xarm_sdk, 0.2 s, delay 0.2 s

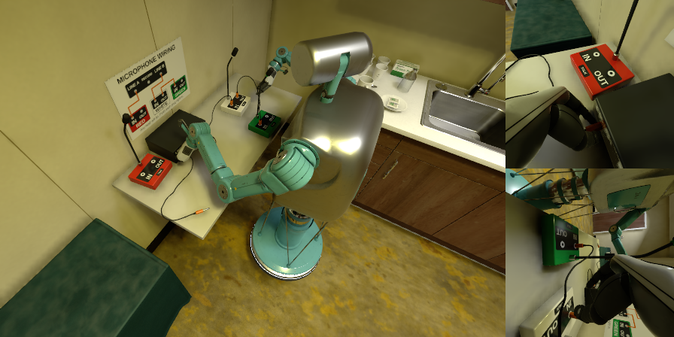R 479 -401 132, 56 32 -77, -41 91 8, 23, tips 15 20 124, 15 73 126, 6 44 74. L 600 132 53, 53 -41 -74, 3 -87 50, 7, tips 11 -32 124, 15 -62 126, 6 -45 63. Base. Camera -10 675 960, 25 -55 -80, -88 -47 6
right.set_servo_cartesian([479.0, -400.7, 132.3, 174.1, 39.7, -159.2])
right.set_gripper_position(208)
right.move_thumb(14.7, 20.1, 124.1)
right.move_index(15.1, 73.4, 125.6)
right.move_middle(6.5, 43.8, 74.0)
left.set_servo_cartesian([600.2, 132.3, 52.7, 146.2, -26.4, 18.5])
left.set_gripper_position(61)
left.move_thumb(11.2, -31.7, 123.7)
left.move_index(15.5, -62.2, 125.7)
left.move_middle(6.4, -45.0, 62.9)
base.move(0.0, 0.0, 0.0)

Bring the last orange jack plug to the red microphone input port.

right.set_servo_cartesian([479.1, -400.8, 132.2, 174.1, 39.7, -159.2])
right.set_gripper_position(207)
right.move_thumb(15.0, 19.4, 124.9)
right.move_index(14.7, 73.8, 125.4)
right.move_middle(6.5, 43.2, 74.0)
left.set_servo_cartesian([590.5, 139.7, 70.9, 146.3, -26.4, 18.5])
left.set_gripper_position(207)
left.move_thumb(14.1, -20.2, 124.7)
left.move_index(15.5, -74.2, 125.7)
left.move_middle(6.4, -43.6, 72.3)
base.move(-0.1, 0.0, 0.0)
